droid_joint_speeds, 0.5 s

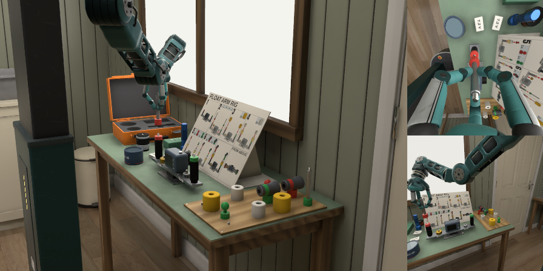R joints -46 46 65 43 -114 95, 389 414 235, 0 0 -100, 84 -54 0, 9, tips 0 -14 152, 11 6 152, -10 6 152. Torso joints 731. Base. Camera -346 -1297 635, 46 85 -27, 88 -48 0

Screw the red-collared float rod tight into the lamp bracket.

[-0.01, 0.00, -0.02, 0.00, 0.00, -0.02, 1.00, 0.000, 0.000, 0.000, 0.000, 0.000, 0.000, 0.000, 0.000, 0.000, 0.000, 0.000, 0.000, 0.000]
